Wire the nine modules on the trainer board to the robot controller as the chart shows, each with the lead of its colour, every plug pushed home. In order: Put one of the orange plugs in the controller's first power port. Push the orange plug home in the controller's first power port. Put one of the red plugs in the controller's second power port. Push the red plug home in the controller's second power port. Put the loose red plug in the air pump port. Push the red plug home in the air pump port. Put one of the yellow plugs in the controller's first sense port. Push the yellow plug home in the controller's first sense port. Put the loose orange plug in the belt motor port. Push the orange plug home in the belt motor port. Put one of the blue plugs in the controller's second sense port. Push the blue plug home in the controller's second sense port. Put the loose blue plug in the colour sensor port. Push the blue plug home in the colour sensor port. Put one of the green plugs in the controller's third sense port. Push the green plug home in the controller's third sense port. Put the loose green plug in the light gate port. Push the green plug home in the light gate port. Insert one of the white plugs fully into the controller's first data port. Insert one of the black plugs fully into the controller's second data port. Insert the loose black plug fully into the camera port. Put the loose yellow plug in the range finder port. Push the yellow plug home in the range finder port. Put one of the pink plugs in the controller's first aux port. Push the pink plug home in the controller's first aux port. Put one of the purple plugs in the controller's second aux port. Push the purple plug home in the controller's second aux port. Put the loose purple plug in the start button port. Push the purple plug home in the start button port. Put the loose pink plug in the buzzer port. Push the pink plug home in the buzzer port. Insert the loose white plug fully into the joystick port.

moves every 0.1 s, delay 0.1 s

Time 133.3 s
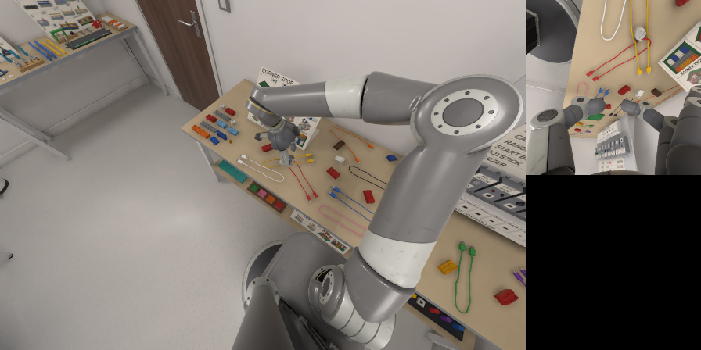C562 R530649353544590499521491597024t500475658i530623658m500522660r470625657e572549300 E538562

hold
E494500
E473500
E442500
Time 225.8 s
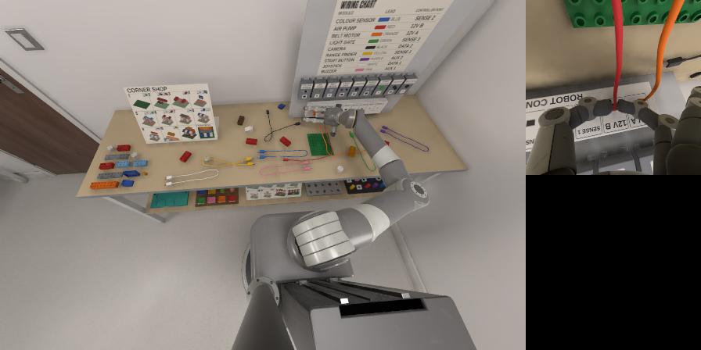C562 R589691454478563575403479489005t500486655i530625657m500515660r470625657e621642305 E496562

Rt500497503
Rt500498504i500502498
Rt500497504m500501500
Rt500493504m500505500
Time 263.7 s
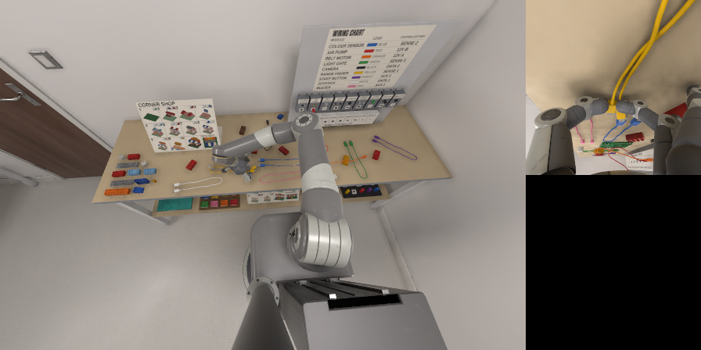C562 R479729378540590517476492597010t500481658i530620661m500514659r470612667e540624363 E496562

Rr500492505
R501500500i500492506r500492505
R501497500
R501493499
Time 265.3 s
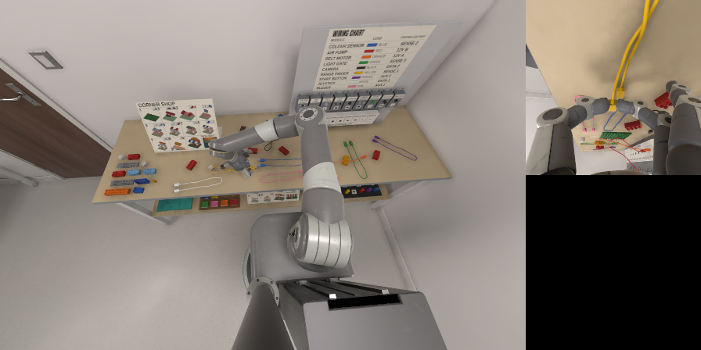C562 R479719378541590517475493597009t500482659i530599675m500514661r470599675e542617363 E496562

Ri500516490r500516490
Ri500515489r500515489
Ri500513490r500512490
Ri500509492
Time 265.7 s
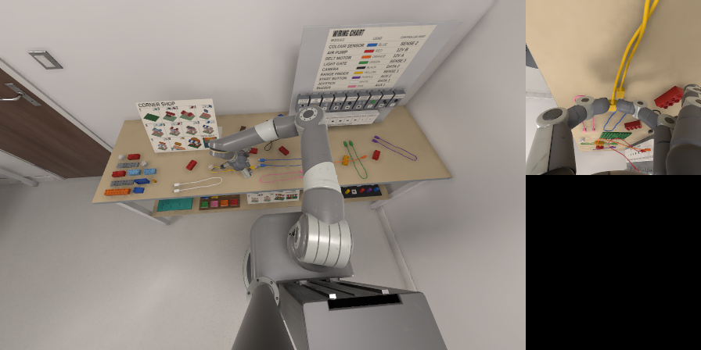C562 R479719378541590517475493597009t500482658i530619662m500514661r470620661e542617363 E496562

Rr500506495
hold
hold
R500495500
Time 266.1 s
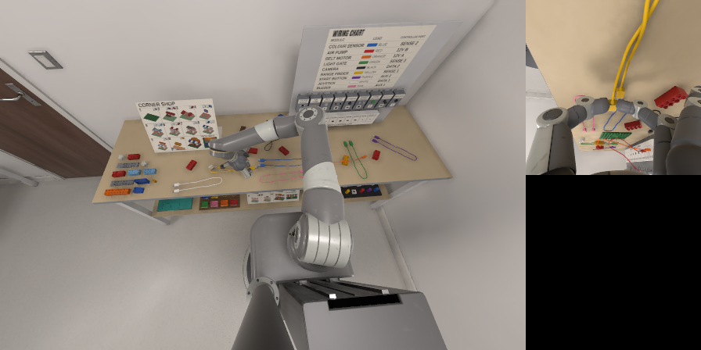C562 R479719378541590517475493597009t500482658i530624657m500514661r470626656e542617363 E496562

R500489499
R499483495500504500500
R498481491500508500500
R497489487500512499500
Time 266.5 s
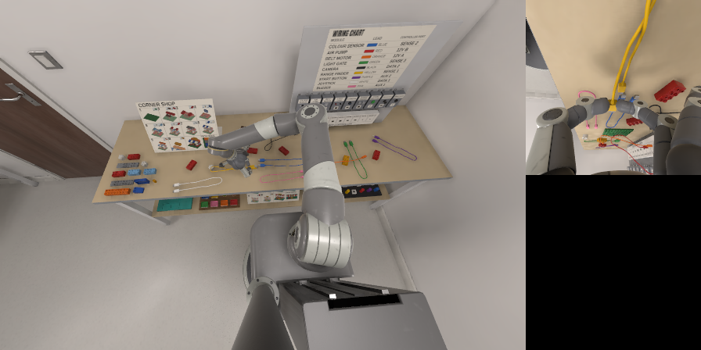C562 R479713376541590515480493598009t500482658i530624657m500514661r470627655e542614363 E496562

R496502484500515499500
R496518484499515500500
R498529488499512500500e495529500
R499531493e495528499
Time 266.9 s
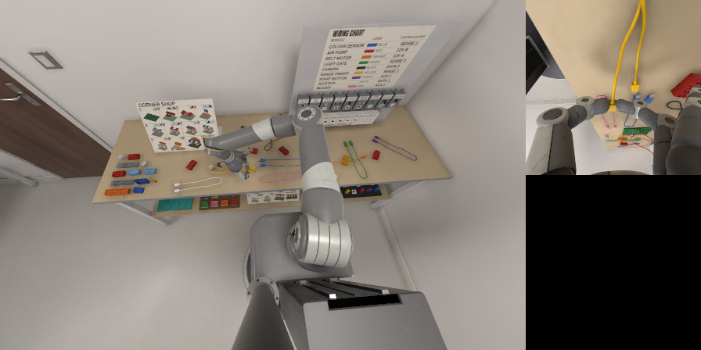C562 R478716370544590506500494600009t500482658i530624657m500514661r470627655e540617363 E496562

R499527497500502500500e498523498
R500520499
R501515499
R500508501
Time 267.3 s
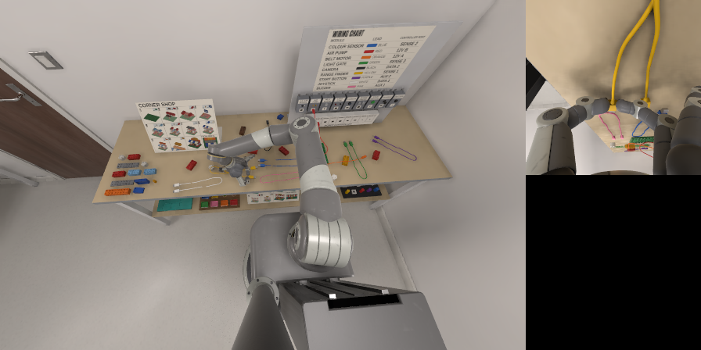C562 R478728368544590504504494600009t500482659i530624657m500514661r470627655e538627363 E496562

R500504500
R500502500
hold
hold
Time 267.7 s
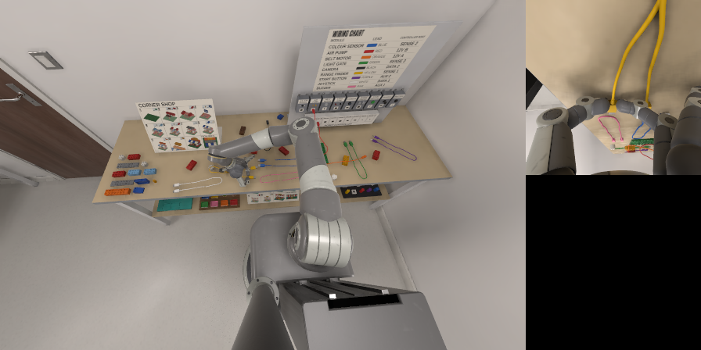C562 R477729369544590504504494600009t500482658i530624657m500515661r470627655e538629363 E496562

Rt500504498i500502498m500493497
Rt500500501i500501500m500499500
Rt500498500m500501500
Rt500497500m500503500
Rt500495500i500501500m500505500
Rt500491501m500509500r500499501
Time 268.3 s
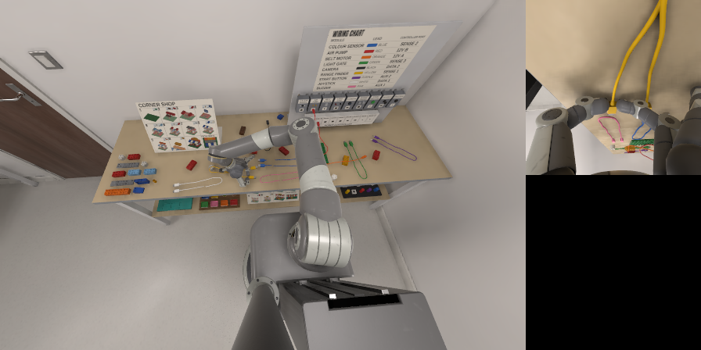C562 R477730369544590504504494600011t500481658i530624657m500515661r470627655e538629363 E496562

Rt500490501
Rm500505499r500498502
Rt500494500
hold
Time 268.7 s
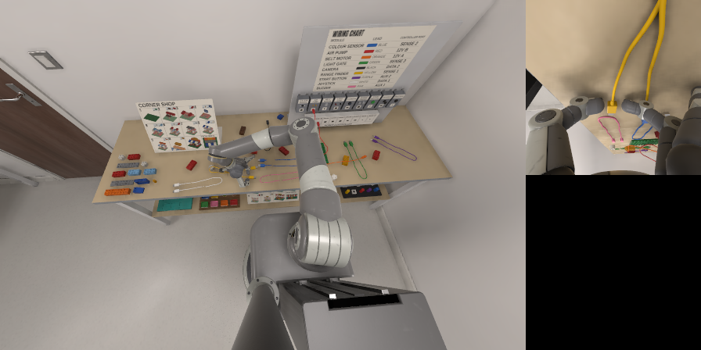C562 R477729369544590504504494600028t500473658i530624657m500524661r470626656e538629363 E496562

R500497500t500497500
R498492500t500499500
R496484500t500503500
R494475500t500504500
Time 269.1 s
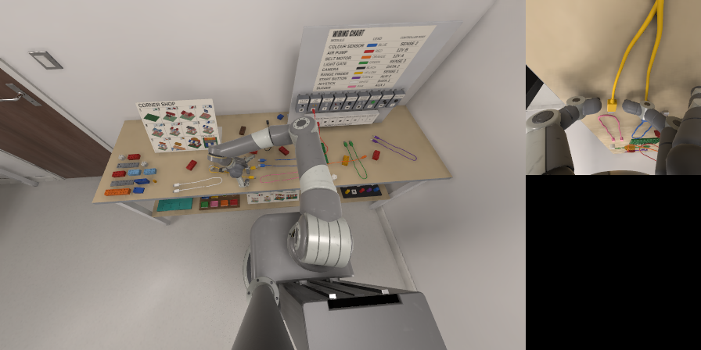C562 R477728369544590504504494600032t500469658i530624657m500524660r470625657e538628363 E496562

R493466500e496478502
R492458500500498500500e497474502
R491454499500496500500
R492455498500493499500t500501500e495467499
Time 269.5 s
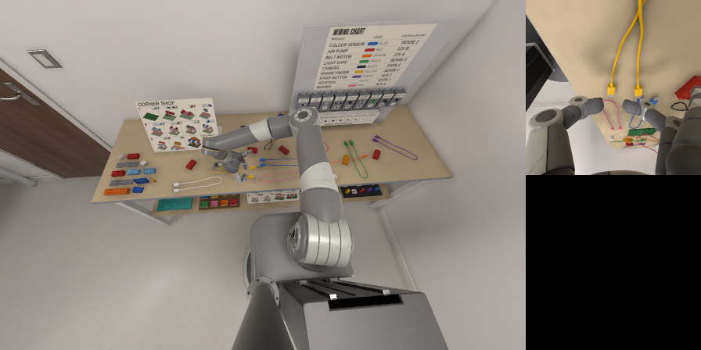C562 R474712369544590505503493600028t500473658i530624657m500524660r470625657e537617363 E496562

R494468497500490499500e497477499
R497486497499488499500e497485499
R502505498499489499500e501498500
R504521498500492500500
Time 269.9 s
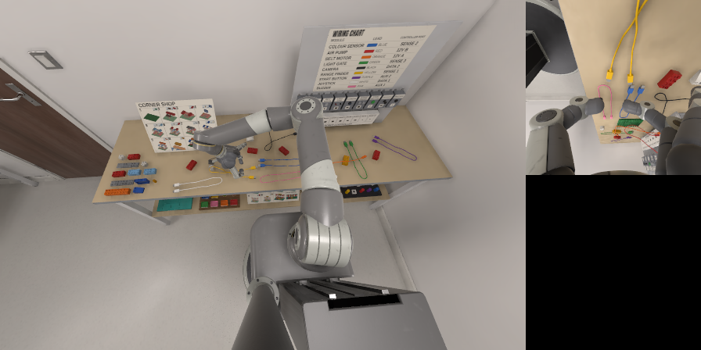C562 R471699368543590511488493599028t500473658i530624657m500524660r470625657e536607363 E496562

R505524500500495500500
R505519500
R503510500
hold
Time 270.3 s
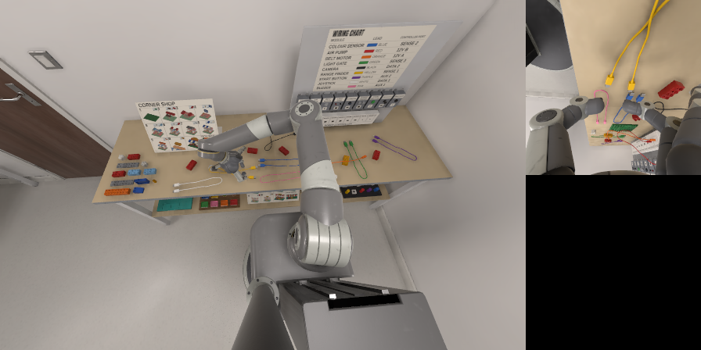C562 R473708367542589514480494598028t500474658i530624657m500524660r470625657e536611363 E496562

hold
hold
R501504501
R503510501
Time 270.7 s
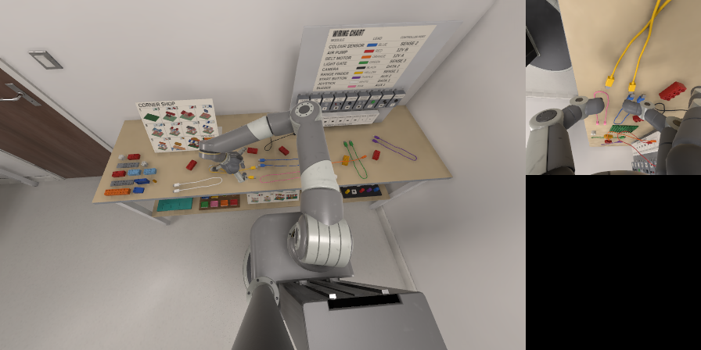C562 R474709368542590515480494598028t500474658i530624657m500524660r470625657e537612363 E496562

R505518501500499500500
R506524501500498501500e504516501
R507528501500498501500
R509530502500498500500
